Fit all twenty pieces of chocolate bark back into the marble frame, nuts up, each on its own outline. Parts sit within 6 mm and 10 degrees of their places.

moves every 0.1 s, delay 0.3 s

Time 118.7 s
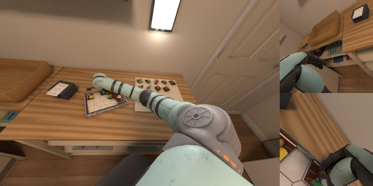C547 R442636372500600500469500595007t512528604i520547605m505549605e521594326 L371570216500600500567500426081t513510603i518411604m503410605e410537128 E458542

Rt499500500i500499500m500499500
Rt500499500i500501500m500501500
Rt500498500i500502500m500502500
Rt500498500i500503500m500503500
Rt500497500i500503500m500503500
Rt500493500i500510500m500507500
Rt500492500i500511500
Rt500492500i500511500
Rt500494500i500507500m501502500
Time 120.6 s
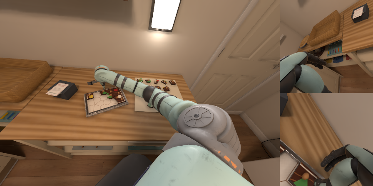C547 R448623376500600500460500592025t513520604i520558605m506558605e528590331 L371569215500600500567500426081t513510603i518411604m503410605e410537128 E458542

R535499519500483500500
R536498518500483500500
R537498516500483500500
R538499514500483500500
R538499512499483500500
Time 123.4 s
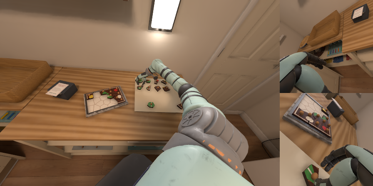C547 R514630393500600500400500506025t513520604i520558605m506558605e571584330 L371569216500600500567500426081t513510603i518411604m503410605e409536128 E458542

R501510499
R500511499
R500510500
R500507499
R501503499
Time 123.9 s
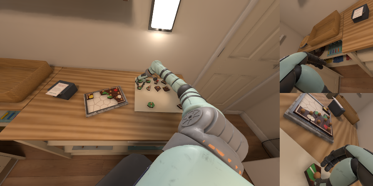C547 R514634393500600500400500506025t513520604i520558605m506558605e570585330 L371569216500600500567500426081t513510603i518411604m503410605e409536128 E458542

R501501499
hold
hold
hold
hold
Rt500504500i500496500m500495500
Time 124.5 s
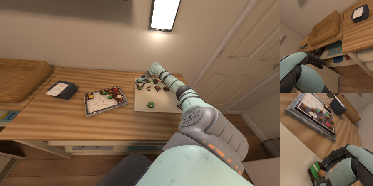C547 R514636393500600500400500506025t513520604i520558605m506558605e569587330 L371569216500600500567500426081t513510603i518411604m503410605e409536128 E458542

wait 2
Rt500504500i500496500m500495500
Ri500496500m500495500
Rt500504500i500496500
Rt500504500i500496500m500497500
Rt500501500i500500499m500499500
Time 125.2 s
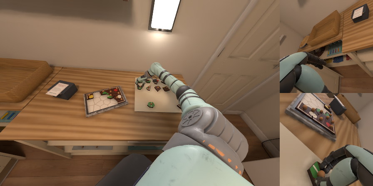C547 R514636393500600500400500506014t513525604i520553605m506550605e569586330 L371569216500600500567500426081t513510603i518411604m503410605e409536128 E458542

Rt501505499i500499500m500498499
Rt501509497i499498499m499496498
R500497500t501510497i499497499
R500491499t501510497i499495499m499494498
R500483499
R499476499500501500500t500509498
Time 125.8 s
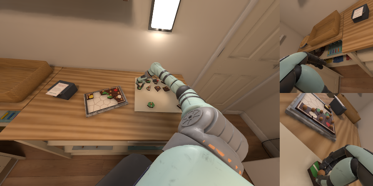C547 R514636393500600500400500506009t513528604i520550605m505548605e569586330 L371569216500600500567500426081t513510603i518411604m503410605e409536128 E458542

R494474499500504501500t500509497
R486476499500507501500
R479482499500510500500
R473488498500513500500
R468493496500516501500
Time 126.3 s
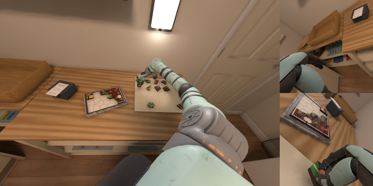C547 R512626393500600500401500511007t513528604i520549605m505547605e572582331 L371569215500600500567500426081t513510603i518411604m503410605e409537128 E458542

R466497493500517501500
R466498490500517500500
R467498487500517500500
R468498484500518501500t499509497
R469498481500518501500
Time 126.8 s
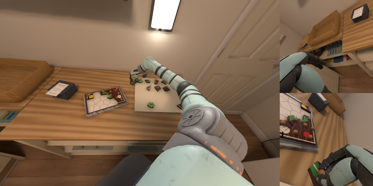C547 R495622391500600500407500538007t513529604i520549605m505547605e568582333 L371569215500600500567500426081t513510603i518411604m503410605e409536128 E458542

R472498478500517500500
R474499475500517500500
R477499472500518500500
R480498470500518500500e483514496
R483499468500517500500
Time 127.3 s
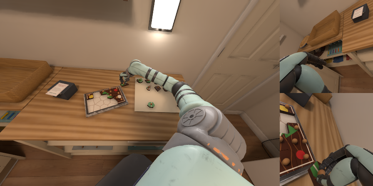C547 R478622381500600500425500566007t512529604i520549605m505547605e561585333 L371569215500600500567500426081t513510603i518411604m503410605e409536128 E458542

R486500467500517500500
R489501467500517501500
R491502469500516501500
R494505473500514500500
R496508479500511499500
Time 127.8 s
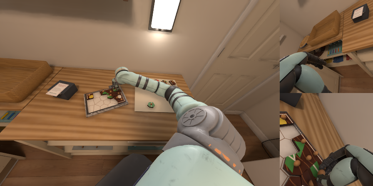C547 R468623365500600500451500587007t512529604i520549605m505547605e552592331 L371569216500600500567500426081t513510603i518411604m503410605e410537128 E458542

R498508485499507500500t499505499i500497499m500496498
R500507491499504500500
R501505496
hold
hold
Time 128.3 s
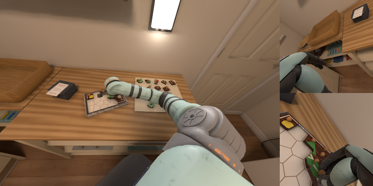C547 R465627353499600500470500595007t512528604i520549605m505547605e546599327 L371569216500600500567500426081t513510603i518411604m503410605e410537128 E458542

hold
hold
hold
R502499500
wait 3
R501502500500505500500
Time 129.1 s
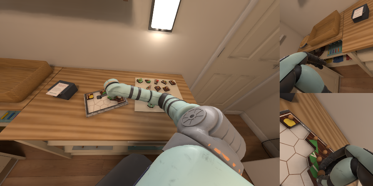C547 R465628353500600500470500596008t512528604i520548605m505547605e546599326 L371569216500600500567500426081t513510603i518411604m503410605e410537128 E458542

R501506500500509500500
R501508499500507500500
R501508499
R501508500
R501507500
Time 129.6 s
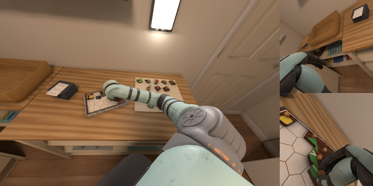C547 R465631352500600500479500598008t512528604i520548605m505547605e544601325 L371569216500600500567500426081t513510603i518411604m503410605e410537128 E458542

R502505500
R502503500
R503502500
R503501501t501506498
hold
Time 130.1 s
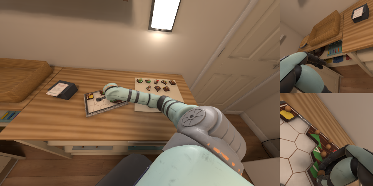C547 R465635353500600500479500598008t512528604i520548605m505547605e545602324 L371569216500600500567500426081t513510603i518411604m503410605e410537128 E458542

R502499500
hold
Ri499497499m501497499
Rt500505499m500498499
Rt500502500i500499500m500499500
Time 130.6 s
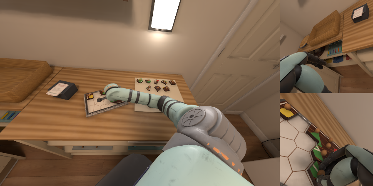C547 R466635353500600500479500598008t512528604i520548605m505547605e545602324 L371569216500600500567500426081t513510603i518411604m503410605e410537128 E458542

Rt500499500i500501500m499500500
Rt500499500i500502500m500501500
Rt500498500i500502500m500502500
Rt500498500i500503500m500503500
Rt500494500i500506500m500508500
Rt500494500i500506500m500509500
Rt500496500i500505500
Rt501499500
R501498500
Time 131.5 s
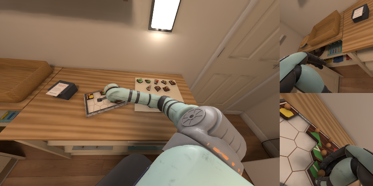C547 R466635353500600500479500598020t512522604i520555605m505554605e545602324 L371569216500600500567500426081t513510603i518411604m503410605e410537128 E458542

R501494500i500501500m501500500
R501488500
R503481500e500494505
R507477501
R515478505500501500500
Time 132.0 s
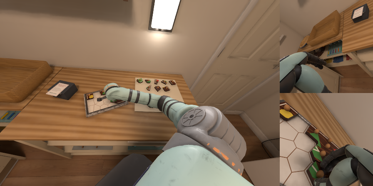C547 R466633353500600500479500598024t513521604i520558605m506558605e545602324 L371569216500600500567500426081t513510603i518411604m503410605e410537128 E458542

R524481509500502500500
R535486513500503500500
R543492516500503500500
R546496518500503500500
R548498518500504500500
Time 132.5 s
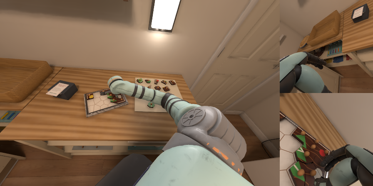C547 R477623357500600500482500598024t513521604i520558605m506558605e554598327 L371570216500600500567500426081t513510603i518411604m503410605e410537128 E458542

R549499518500504499500
R549499519500504499500
R549499519500504500500
R549499518500504500500
R549499518500504500500
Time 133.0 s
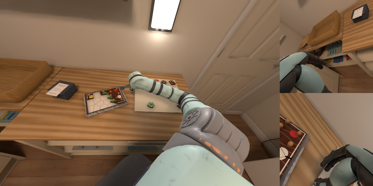C547 R502622367500600500488500599024t513521604i520558605m506558605e577591324 L371569216500600500567500425081t513510603i518411604m503410605e409537128 E458542

R549499518500504500500
R549499518500504499500
R549499519501504499500
R549499518501504500500
R549499518500504500500
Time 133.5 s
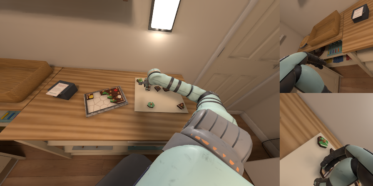C547 R529623377500600499496501600024t513521604i520558605m506558605e595581316 L371569216500600500567500425081t513510603i518411604m503410605e409536129 E458542

R548500518500504499500
R548501518501504499500
R546503517501503500500
R541506515500503500500
R533509512500503499500
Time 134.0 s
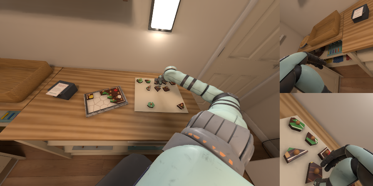C547 R556623388500600500503500600024t513521604i520558605m506558605e605575308 L371569216500600500567500426081t513510603i518411604m503410605e409536129 E458542

R524512508501502499500
R515511504
R508508502
R503504500500501500500
hold
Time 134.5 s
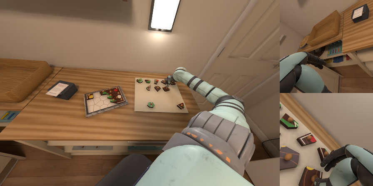C547 R572629394500600500506500600024t513521604i520558605m506558605e606576306 L371569216500600500567500426081t513510603i518411604m503410605e409536129 E458542

hold
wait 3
R500497499
hold
R500498499
hold
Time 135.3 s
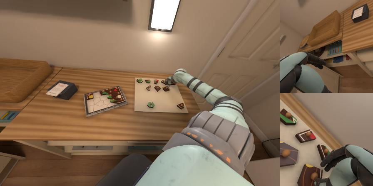C547 R573630394500600500507500600024t513521604i520558605m506558605e606577306 L371569216500600500567500426081t513510603i518411604m503410605e409536129 E458542

hold
R500505499
R500511499
R500511499
R500509499
R500506499
R501504499
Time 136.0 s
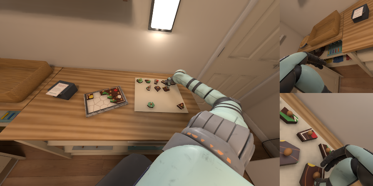C547 R572634394500600500507500600024t513521604i520558605m506558605e605580306 L371569216500600500567500426081t513510603i518411604m503410605e409536129 E458542

hold
hold
R500500499t499500500
Rm499500500
Rt500503500i500498500m499497500
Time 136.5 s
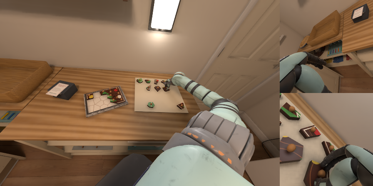C547 R572637395500600500507500600024t513521604i520558605m506557605e604581306 L371569216500600500567500426081t513510603i518411604m503410605e409536129 E458542

R501500499t500505500i500496500m500495500
Ri500496500
Rt500505500i500496500m500495500
Rt500505500i500495500m500495500
Rm499500500
Rt500506500i500495500m500501500
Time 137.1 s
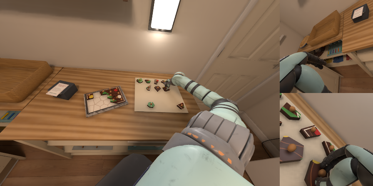C547 R572636394500600500507500600017t513524605i520554605m506553605e604581306 L371569216500600500567500426081t513510603i518411604m503410605e409536129 E458542

Rt500502499i500499499m500498499
Rt500506498i499498499m500495499
Rt501509497i499496499m500493498
R501499499t501510497i499496499m500494498
R501494499i499496499
R500488499i499496498m500494498
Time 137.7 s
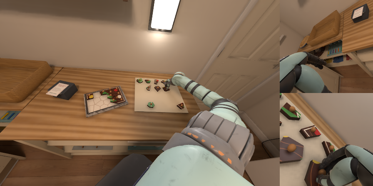C547 R572637394500600500507500600009t513529604i520550605m505551605e604581306 L371569216500600500567500426081t513510603i518411604m503410605e409536129 E458542

R498479499500499500500
R494473498500498499500
R485474495500495500500
R475478493500491500500
R464485492500488500500
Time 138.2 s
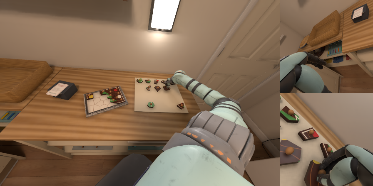C547 R572630394500600500506500600007t513529604i520549605m506550605e606577306 L371569216500600500567500426081t513510603i518411604m503410605e409536128 E458542

R455491490500485500500
R451495489500483501500
R449497488500482501500
R447498488500482501500
R447498488500482501500
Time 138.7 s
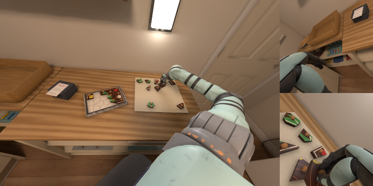C547 R553623390501600500485500599007t513529604i520549604m506550605e603574311 L371569216500600500567500426081t513510603i518411604m503410605e409536129 E458542

R447498488500482500500
R447498487500482500500
R447498487499481501500
R447498488499481501500e470516516
R447498488500482501500
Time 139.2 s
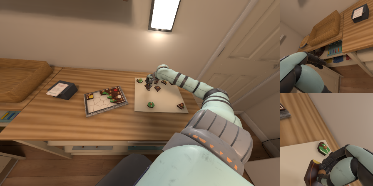C547 R524622384501600501453500588007t513529604i520549604m506550605e593578320 L371569216500600500567500426081t513510603i518411604m503410605e409536129 E458542

R447498488500482501500t499510497i500497500
R447498488500482501500
R447499488500482501500
R447498487500482501500
R447498487500482501500
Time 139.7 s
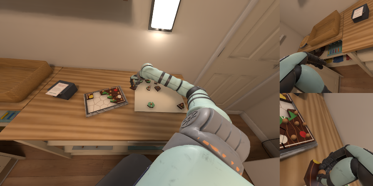C547 R495622377501600500426501567007t513530604i520549605m506550605e575585328 L371569216500600500567500426081t513510603i518411604m503410605e409536128 E458542

R448498488500482501500
R448498488500482501500
R448499488500482501500
R448500488500482501500
R451502489501484501500
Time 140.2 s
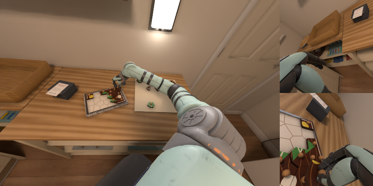C547 R466622371501600500407501537007t513530604i520549605m506550606e551588334 L371569215500600500567500426081t513510603i518411604m503410605e410536128 E458542

R456503489501485501500
R465506491500488500500
R475508494500491500500
R485507496501495501500
R493505498501498501500
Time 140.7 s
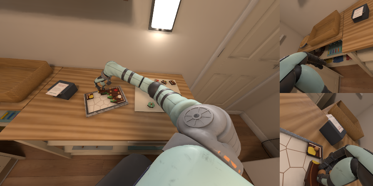C547 R439624365500600500400501507007t513530604i520549605m506550606e525586332 L371569215500600500567500426081t513510603i518411604m503410605e410537128 E458542

R499503499
R501500500
Rt501509497i499496498m499494497
hold
hold
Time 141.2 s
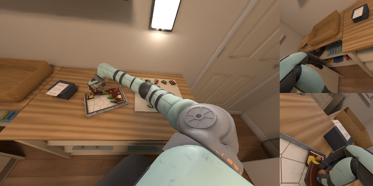C547 R433628364500600500400500500007t513530604i520549605m506550606e519586330 L371569215500600500567500426081t513510603i518411604m503410605e410537128 E458542

hold
hold
R503499500
hold
hold
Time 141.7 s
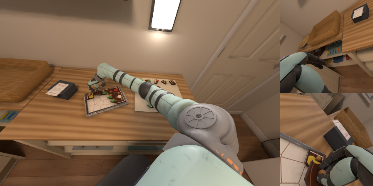C547 R433628364500600500400500500007t513530604i520549605m505549605e519586330 L371569215500600500567500426081t513510603i518411604m503410605e410537128 E458542

hold
R501502499500496500500
R501505499500492500500
R501507500
R501508500
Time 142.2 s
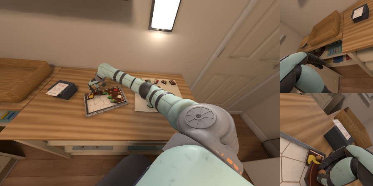C547 R433629364500600500400500497007t513530604i520549605m505549605e519586330 L371569215500600500567500426081t513510603i518411604m503410605e410537128 E458542

R501507499
R502506499
R501505500
R500503501
R498502502
